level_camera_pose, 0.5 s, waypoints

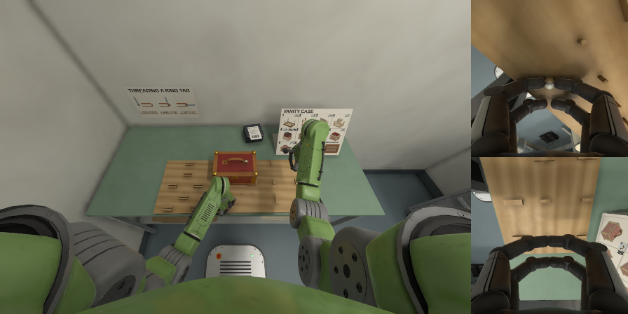R 298 686 411, 0 100 0, -1 0 100, 0, tips 19 -7 128, 18 4 128, -18 6 128, -18 -6 128. L -51 863 250, 6 100 -5, 64 0 77, 11, tips 18 13 131, 18 -14 131, -18 -10 131, -18 10 131. Base. Head 0 56. Camera 874, 0 83 56, 100 0 0
R575672353500600500499500600000t500500500i500500500m500500500r500500500 L487716313506600495564500577011t500500500i500500500m500500500r500500500 B500500500 E500500

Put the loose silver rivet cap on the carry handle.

Rt500501499i500496497m500494497r500506497 L487716312507600494564500577000t500494497i500509495m500511494r500489494 E501500
